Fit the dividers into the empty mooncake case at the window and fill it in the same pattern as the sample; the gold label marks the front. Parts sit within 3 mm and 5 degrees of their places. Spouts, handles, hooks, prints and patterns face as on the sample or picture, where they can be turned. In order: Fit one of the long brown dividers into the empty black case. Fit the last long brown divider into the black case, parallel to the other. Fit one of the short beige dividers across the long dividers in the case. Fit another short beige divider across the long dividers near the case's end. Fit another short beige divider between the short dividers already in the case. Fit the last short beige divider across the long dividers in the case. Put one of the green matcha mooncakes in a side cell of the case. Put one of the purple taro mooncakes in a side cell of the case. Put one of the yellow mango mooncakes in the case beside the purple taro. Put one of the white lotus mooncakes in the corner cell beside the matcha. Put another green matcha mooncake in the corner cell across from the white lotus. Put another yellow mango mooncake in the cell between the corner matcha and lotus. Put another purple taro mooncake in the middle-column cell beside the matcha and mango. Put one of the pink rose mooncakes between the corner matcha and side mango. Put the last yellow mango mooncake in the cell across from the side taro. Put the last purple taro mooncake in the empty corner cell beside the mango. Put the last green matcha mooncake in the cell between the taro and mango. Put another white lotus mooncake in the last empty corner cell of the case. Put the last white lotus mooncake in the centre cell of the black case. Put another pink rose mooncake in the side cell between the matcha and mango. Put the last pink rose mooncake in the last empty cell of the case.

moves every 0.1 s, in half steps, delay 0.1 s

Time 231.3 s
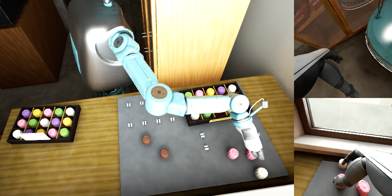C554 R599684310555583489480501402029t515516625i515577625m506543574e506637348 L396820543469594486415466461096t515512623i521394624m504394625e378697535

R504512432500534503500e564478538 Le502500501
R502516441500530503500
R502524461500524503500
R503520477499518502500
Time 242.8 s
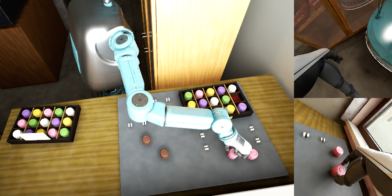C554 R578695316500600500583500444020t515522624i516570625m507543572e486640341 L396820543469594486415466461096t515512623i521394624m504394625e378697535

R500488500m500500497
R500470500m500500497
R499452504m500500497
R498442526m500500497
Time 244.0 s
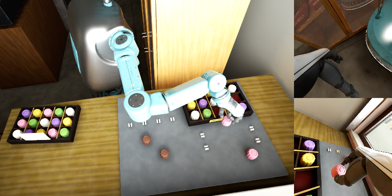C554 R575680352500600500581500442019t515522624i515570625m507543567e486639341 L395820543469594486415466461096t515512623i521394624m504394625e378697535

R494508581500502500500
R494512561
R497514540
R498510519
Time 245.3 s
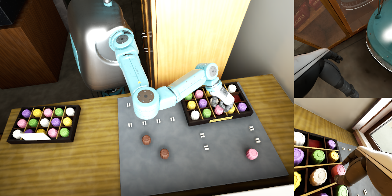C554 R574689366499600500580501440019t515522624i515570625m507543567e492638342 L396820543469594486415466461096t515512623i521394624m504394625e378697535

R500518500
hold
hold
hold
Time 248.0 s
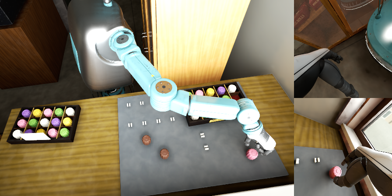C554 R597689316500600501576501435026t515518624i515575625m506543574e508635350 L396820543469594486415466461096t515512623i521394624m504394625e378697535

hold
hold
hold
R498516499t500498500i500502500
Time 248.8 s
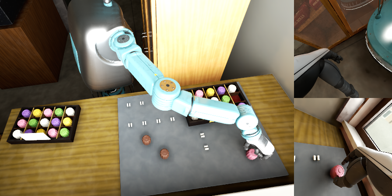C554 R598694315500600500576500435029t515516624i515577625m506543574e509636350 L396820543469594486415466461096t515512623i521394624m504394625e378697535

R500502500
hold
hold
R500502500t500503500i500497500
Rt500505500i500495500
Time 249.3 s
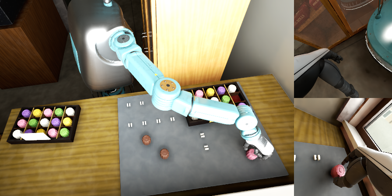C554 R598695315500600500576500435028t515517624i515577625m506543574e509636350 L396820543469594486415466461096t515512623i521394624m504394625e378697535

R500502500i500495500
Rt500504500i500495500
Rt500504500i500495500
Rt500499500i500499500
Rt501503500i501496499m500500499
Rt501504500i501495499m501500497
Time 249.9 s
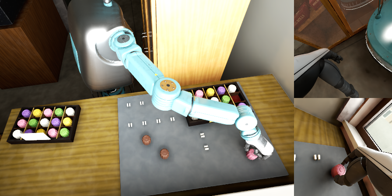C554 R598695315500600500576500435022t515521624i515572626m506543574e509636350 L396820543469594486415466461096t515512623i521394624m504394625e378697535

R500494500t501506499i501494499
R500486500i500495499m500500497
R500466500i500495499m500500497
R501448506t500505499m500500497
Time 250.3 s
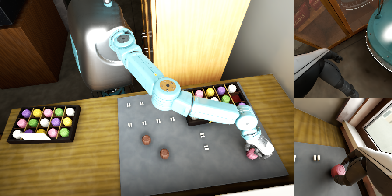C554 R597693315500600500576500435020t515522624i515571625m506543571e509635350 L396820543469594486415466461096t515512623i521394624m504394625e378697535

R502440534m500500497
R502444567500498500500
R502460590500496500500
R503480602m500501499
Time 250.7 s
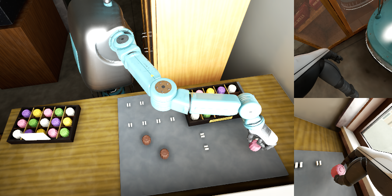C554 R598681325500600500577500436020t515522624i515571625m506543567e506635348 L395820543469594486415466461096t515512623i521394624m504394625e378697535

R505494609500498500500
R505500612500496500500
R504502611502496501500
R502500610502496501500
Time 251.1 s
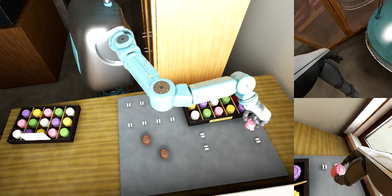C554 R599680348501600500578499438020t515522624i515571625m506544566e508634349 L396820543469594486415466461096t515512623i521394624m504394625e378697535

R504500611
R505502609502498501500t500504500e537490523
R506504602502496501500t500503500i501496500e539488525
R502506590500496500500m500500501e533490525
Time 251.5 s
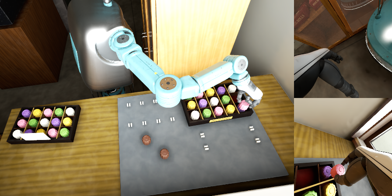C554 R600680371500600500579500439020t515522624i515570625m506544566e515632354 L396820543469594486415466461096t515512623i521394624m504394625e378697535

R502514567e529492522
R502516547i500497499
R500510523
hold
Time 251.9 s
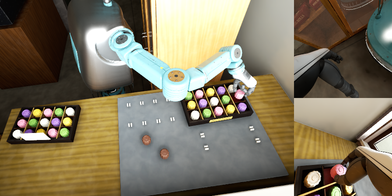C554 R600682384500600500580500440021t515522624i516570626m506544567e519631357 L396820543469594486415466461096t515512623i521394624m504394625e378697535

R500500500
hold
R501502498502498501500
R501514496503490502500
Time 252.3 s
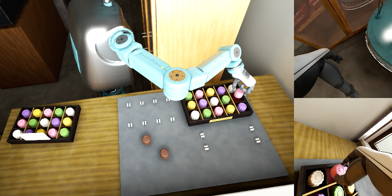C554 R600683385500600500581500441021t515522624i515571625m506544567e519631357 L396820543469594486415466461096t515512623i521394624m504394625e378697535

R499528494506486502500
R499536494504490501500
R500536497
R500526500
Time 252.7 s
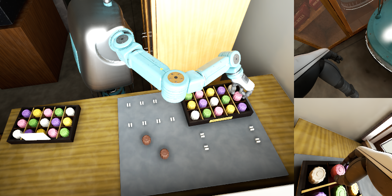C554 R600690384499600503584503446021t515522624i515571625m506544567e518633356 L396820543469594486415466461096t515512623i521394624m504394625e378697535

R500516500
R500508500
hold
hold
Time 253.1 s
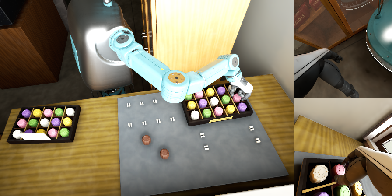C554 R600692384499600503584502446021t515522624i515571625m506544567e518634356 L395820543469594486415466461096t515512623i521394624m504394625e378697535

Ri500498500
R500498500t500501500i500499500
Rt500499500i500501500
Rt500498500i500501500
Rt500498500i500502500
R500498500t500497500i500502500
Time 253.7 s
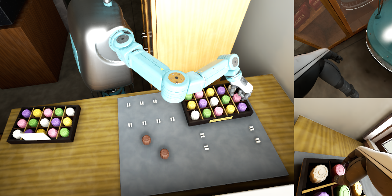C554 R600692384499600503584503446023t515520625i515572625m506544567e518633356 L396820543469594486415466461096t515512623i521394624m504394625e378697535

R500486500t500497500i500502500
R500474500t500497500
R500462500i500501500m500500502
R498458499i500501500m500499504
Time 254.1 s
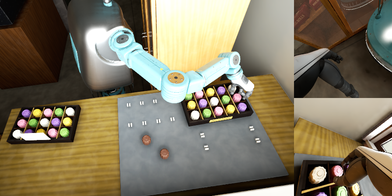C554 R600687384499600503584503446027t515517624i515574625m506544568e517633356 L396820543469594486415466461096t515512623i521394624m504394625e378697535

R500470500i500501500m500500505
R500488500t500501500i500501500m500500504
Rm500500503
hold
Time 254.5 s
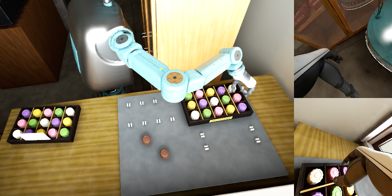C554 R600683384499600503584503446027t515518624i515576625m506543574e517632356 L396820543469594486415466461096t515512623i521394624m504394625e378697535

R500494497t500498500i500503500
R497464488t500492500i500508500
R491432476t500486500i500513500
R482422454t500483500i500516500
R475432433t500484500i500515500
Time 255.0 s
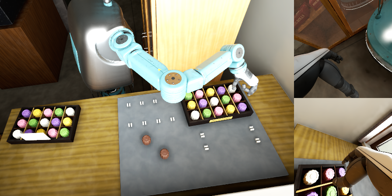C554 R599673380499600503584502446042t515508625i515586626m506543574e514631353 L396820543469594486415466461096t515512623i521394624m504394625e378697535

R470458417
R469480409
R467492405
R465498403
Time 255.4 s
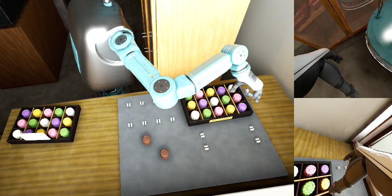C554 R592665362499600503584503446061t515495625i515598625m506543574e504634347 L396820543469594486415466461096t515512623i521394624m504394625e378697535

R465500403e451522478
R465500403e456522482
R468500410e462518487
R470500420e470512490
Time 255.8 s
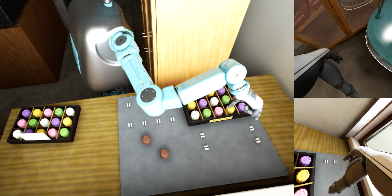C554 R585665341499600503584503446061t515495625i515598625m506543574e494638343 L395820543469594486415466461096t515512623i521394624m504394625e377697535

R477502437e479508494
R485500456e490506497
R493500477
hold
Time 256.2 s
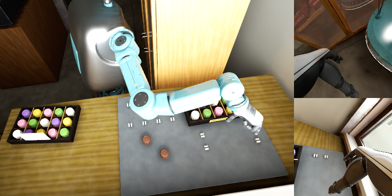C554 R580665329499600503584503446061t515495625i515598625m506543574e491639342 L396820543469594486415466461096t515512623i521394624m504394625e377697535

hold
hold
hold
hold
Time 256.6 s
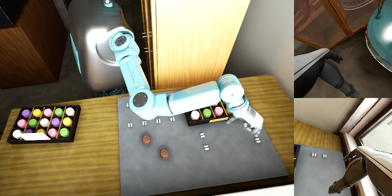C554 R580665329499600503584503446061t515495625i515598625m506543574e491639342 L395820543469594486415466461096t515512623i521394624m504394625e377697535

hold
hold
hold
hold
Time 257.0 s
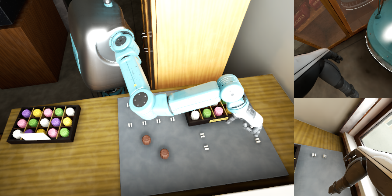C554 R580665329499600503584503446061t515495625i515598625m506543574e491639342 L396820543469594486415466461096t515512623i521394624m504394625e377697535

done
